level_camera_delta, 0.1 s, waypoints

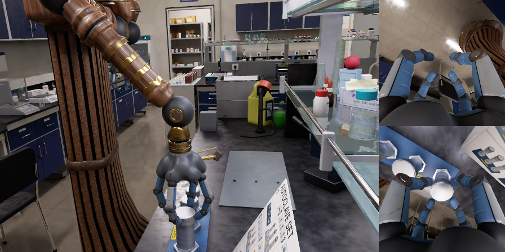R -36 464 772, 0 100 0, -40 0 -92, 68, tips 0 -44 178, 43 0 178, 1 43 178, -44 2 179. L -483 322 2149, 0 100 0, 92 0 -38, 60, tips 0 40 179, 39 0 178, 0 -39 178, -39 0 178. Base. Camera 606, -1 27 96, 100 4 0

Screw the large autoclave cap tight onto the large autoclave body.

R500452500501501501507t500498501i504500501m500504500r497498500 L500500500500500500499t500500500i500500500m500500500r500500500 B500500500
